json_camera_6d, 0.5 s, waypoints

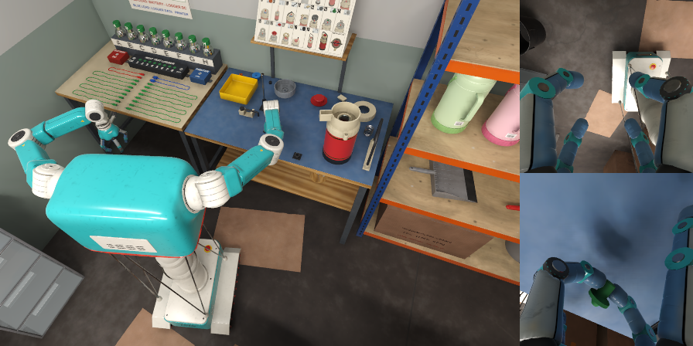R 68 -172 1611, 8 56 83, 85 40 -35, 7, tips 0 -10 110, 86 0 117, 0 11 111, -80 0 120. L -645 -127 1455, 7 57 82, 78 -54 31, 64, tips 0 39 123, 39 0 123, 0 -39 123, -39 0 123. Base. Camera 2019, -6 -56 -82
{"right": {"position": [0.068, -0.172, 1.611], "rotation": [0.522, -0.729, 0.443, 0.849, 0.395, -0.349], "gripper": 0.007, "thumb": [0.000, -0.010, 0.110], "index": [0.086, 0.000, 0.117], "middle": [0.000, 0.011, 0.111], "ring": [-0.080, 0.000, 0.120]}, "left": {"position": [-0.645, -0.127, 1.455], "rotation": [-0.625, -0.616, 0.479, 0.778, -0.544, 0.315], "gripper": 0.064, "thumb": [0.000, 0.039, 0.123], "index": [0.039, 0.000, 0.123], "middle": [0.000, -0.039, 0.123], "ring": [-0.039, 0.000, 0.123]}, "base": [0.000, 0.000, 0.000]}

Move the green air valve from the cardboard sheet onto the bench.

{"right": {"position": [0.068, -0.166, 1.619], "rotation": [0.521, -0.729, 0.444, 0.850, 0.395, -0.349], "gripper": 0.000, "thumb": [0.000, -0.008, 0.109], "index": [0.087, 0.000, 0.116], "middle": [0.000, 0.006, 0.108], "ring": [-0.079, 0.000, 0.120]}, "left": {"position": [-0.645, -0.127, 1.455], "rotation": [-0.628, -0.614, 0.479, 0.776, -0.542, 0.322], "gripper": 0.064, "thumb": [0.000, 0.039, 0.123], "index": [0.039, 0.000, 0.123], "middle": [0.000, -0.039, 0.123], "ring": [-0.039, 0.000, 0.123]}, "base": [0.000, 0.000, 0.000]}
